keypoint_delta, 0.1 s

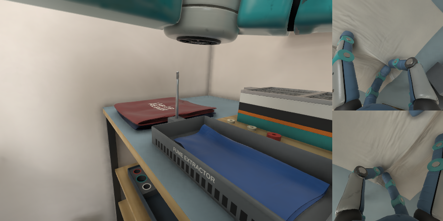R 371 163 -111, 1 100 1, 97 -1 25, 1, tips 0 -20 122, 95 0 109, 0 -5 122, -95 0 110. L 281 166 48, 0 100 0, -97 0 -25, 0, tips 0 11 120, 80 0 120, 0 -1 117, -80 0 119. Base. Head 39 15. Camera 176, 0 26 97, 100 0 0

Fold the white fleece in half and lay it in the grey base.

R501502500504501501496501499t500520489i495500504m500473478r504500503 L501503500499501501499501501t500483490i496500502m500521483r505500502 B500500500
